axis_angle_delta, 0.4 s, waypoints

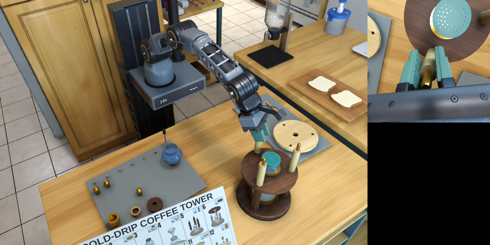R 730 58 1130, 37 20 -91, 47 -88 0, 21. Base. Camera 1201 -455 1837, -65 32 -69, 50 86 -7

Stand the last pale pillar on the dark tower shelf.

position: 0.0 0.0 -1.4; gripper: 0.1
base: 0.0 0.0 0.0
